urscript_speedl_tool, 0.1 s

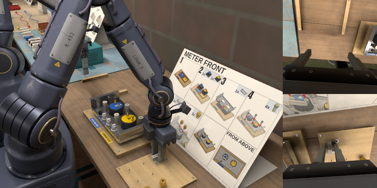R 50 568 633, 0 100 0, 50 0 -87, 26. L -257 444 1032, 0 100 0, 53 0 -85, 110. Base. Camera 595, 0 49 87, 100 0 0

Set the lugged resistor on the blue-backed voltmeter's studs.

speedl(in_tool([0.000, 0.000, 0.000, 0.00, 0.00, 0.00]), a=5) # right
rq_move(248) # right
speedl(in_tool([0.000, 0.000, 0.000, 0.00, 0.00, 0.00]), a=5) # left
rq_move(0) # left
set_base([0.000, 0.000, 0.00])
